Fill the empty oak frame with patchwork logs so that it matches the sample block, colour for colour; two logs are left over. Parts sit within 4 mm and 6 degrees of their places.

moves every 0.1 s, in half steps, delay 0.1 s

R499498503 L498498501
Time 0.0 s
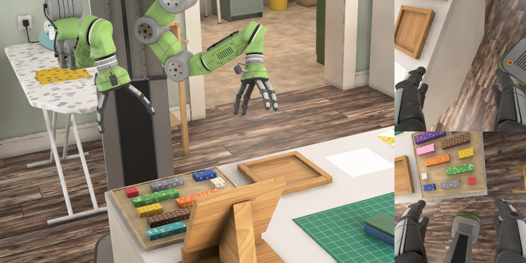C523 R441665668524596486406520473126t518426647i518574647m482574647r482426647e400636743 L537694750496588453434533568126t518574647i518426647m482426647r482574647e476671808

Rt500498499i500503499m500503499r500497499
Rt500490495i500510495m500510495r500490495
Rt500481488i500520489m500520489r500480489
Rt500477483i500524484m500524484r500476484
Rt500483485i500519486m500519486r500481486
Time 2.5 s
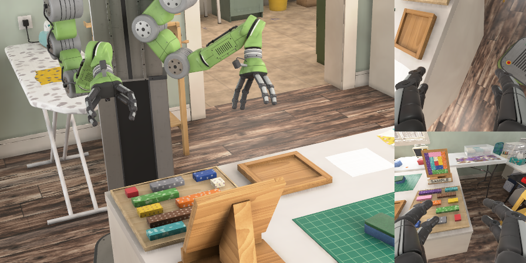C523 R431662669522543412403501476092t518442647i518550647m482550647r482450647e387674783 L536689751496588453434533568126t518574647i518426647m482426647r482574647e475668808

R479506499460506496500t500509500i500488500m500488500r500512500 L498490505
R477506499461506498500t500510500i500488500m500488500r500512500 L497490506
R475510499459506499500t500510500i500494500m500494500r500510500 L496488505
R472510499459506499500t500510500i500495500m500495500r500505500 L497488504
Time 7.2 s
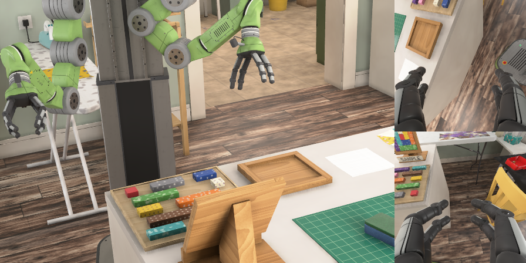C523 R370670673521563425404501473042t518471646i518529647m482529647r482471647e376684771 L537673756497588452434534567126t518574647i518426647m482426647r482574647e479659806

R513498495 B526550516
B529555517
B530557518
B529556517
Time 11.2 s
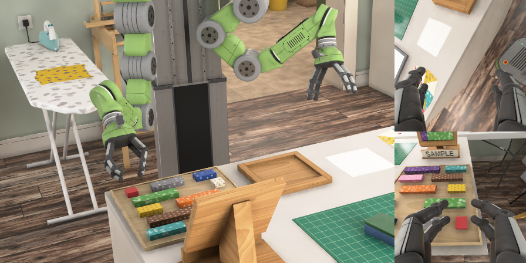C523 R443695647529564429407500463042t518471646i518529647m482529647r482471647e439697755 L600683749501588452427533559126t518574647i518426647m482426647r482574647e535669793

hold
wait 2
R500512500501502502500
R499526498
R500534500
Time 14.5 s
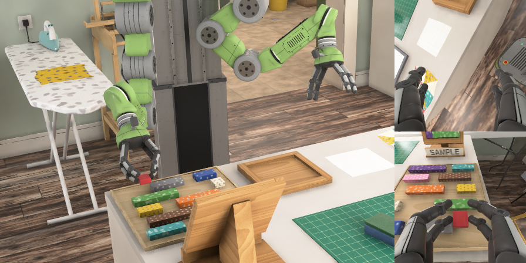C523 R454697648527564428407500464028t518478647i518522647m482523647r482477647e441698758 L600683749502588453427533559126t518574647i518426647m482426647r482574647e535669793

R603486521499500498500
R605490520r500502500
R603492521m500498499
R605494520
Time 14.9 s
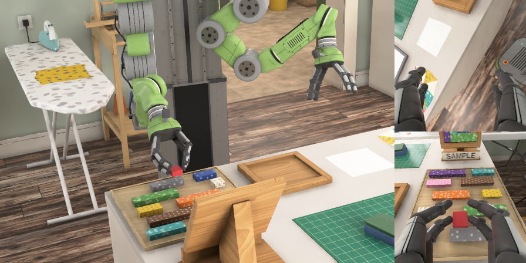C523 R477694652527564428407500464028t518478647i518522647m482523647r482477647e445698759 L600683749501588453427533559126t518574647i518426647m482426647r482574647e535669793

R606496522
R606498522r500503499
R603498521
R603500521
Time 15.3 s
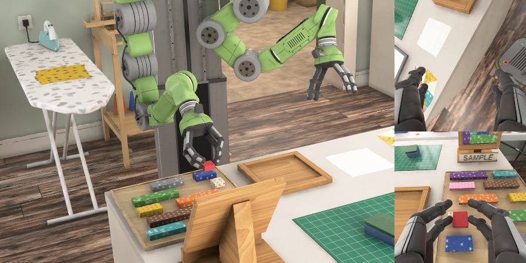C523 R499694656527564428407500464028t518478647i518522647m482523647r482477647e450697757 L600683749501588453427533559126t518574647i518426647m482426647r482574647e535669793

R603502521m500498499
R603504521
R603506521
R603506521m500497500
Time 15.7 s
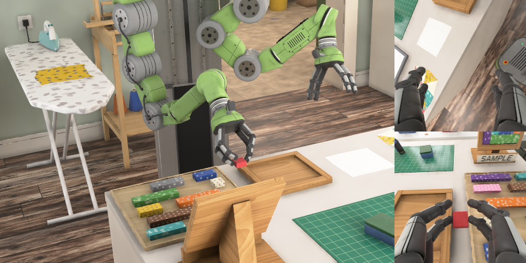C523 R522695660527564428407500464028t518478647i518522647m482523646r482478646e458695753 L600683749501588453427533559126t518574647i518426647m482426647r482574647e535669793

R600510520
R596512520r500503500
R582516519m500497499
R562518515
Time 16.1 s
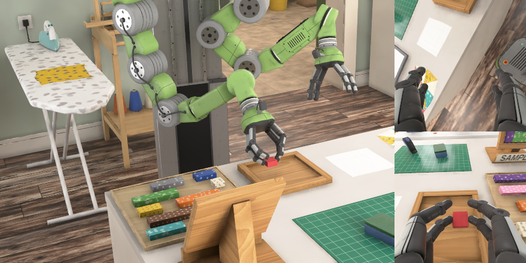C523 R543697664527564428407500464028t518478647i518522647m482523647r482477647e469691750 L600683749501588452427533559126t518574647i518426647m482426647r482574647e535669793

R539516509
R513508504m500497499
R501502502
Rr500504499
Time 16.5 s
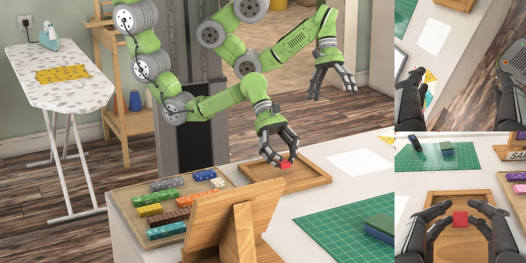C523 R551700666527564428407500464028t518478647i518522647m482522647r482477647e474690750 L600683749501588452427533559126t518574647i518426647m482426647r482574647e535669793

hold
hold
Rr500504498
hold
hold
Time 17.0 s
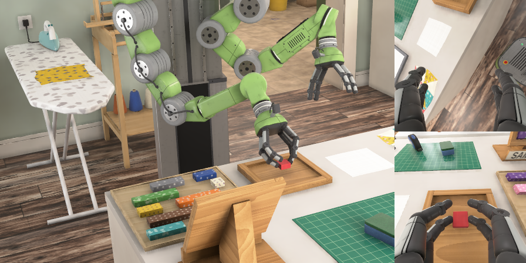C523 R551700666528564428407500464028t518478647i518522647m482523647r482478647e474690750 L600683749501588452427533559126t518574647i518426647m482426647r482574647e535669793

R496496500
hold
Rm500496499
hold
Rr500503500
R499504503500502500500
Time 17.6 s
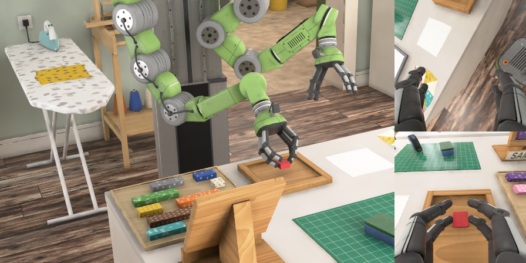C523 R550700665528564428407500464028t518478647i518522647m482523647r482478646e474690750 L600683749501588452427533559126t518574647i518426647m482426647r482574647e535669793

R500512504
R501518506r500504499
R498520505
R497516504
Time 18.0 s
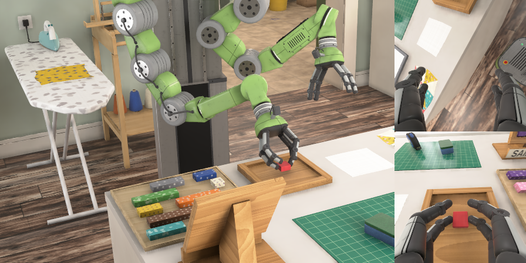C523 R551703666527564428406500465028t518478647i518522647m482522646r482478647e474690750 L600683749501588452427533559126t518574647i518426647m482426647r482574647e535669793

R498510501
R498504501
hold
Rm500496500
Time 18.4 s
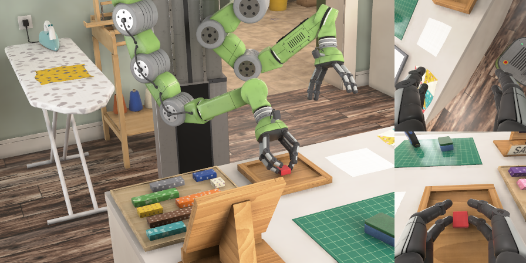C523 R551705666527564428406500465028t518478647i518522647m482522647r482478647e473691751 L600683749501588452427533559126t518574647i518426647m482426647r482574647e535669793

hold
Rm500495499
Rr500504499
hold
R498500501t500495500i500505500m500501499r500499499
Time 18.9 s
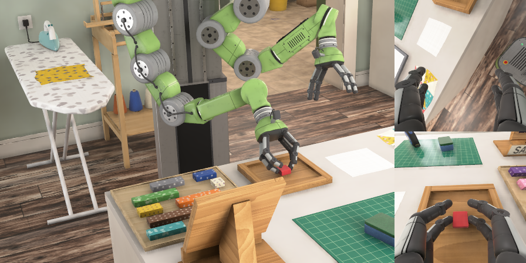C523 R551705666527564428406500465028t518478647i518522647m482522647r482478647e473691751 L600683749501588452427533559126t518574647i518426647m482426647r482574647e535669793

Rt500493500i500507500m500505499r500496499
R498500501m500506499r500495499
Rm500505500r500495500
R496492502
